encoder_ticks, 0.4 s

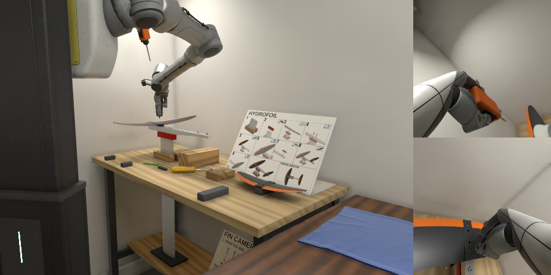R joints 76 39 -96 86 40 -42 76, 770 -74 229, 4 1 -100, 96 27 4, 3, tips 17 41 135, 26 60 135, 7 60 136, -11 44 69. L joints 129 49 -116 105 54 -34 88, 731 -11 648, 39 -9 -92, -82 42 -39, 36, tips 14 -24 134, 26 -76 135, 7 -77 135, -12 -70 132. Torso joints 881. Base. Camera -829 -554 391, 97 14 -17, 15 -99 0
2911,2486,952,3022,2508,1565,2918,3,17,41,135,26,60,135,7,60,136,-11,44,69,3512,2602,729,3248,2665,1659,3044,36,14,-24,134,26,-76,135,7,-77,135,-12,-70,132,881,0,0,2048

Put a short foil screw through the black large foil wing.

2902,2450,942,2969,2491,1587,2931,0,17,43,134,25,59,135,7,59,135,-11,44,69,3513,2604,729,3250,2665,1659,3044,21,20,-61,120,23,-56,129,6,-61,129,-12,-70,132,882,0,0,2048
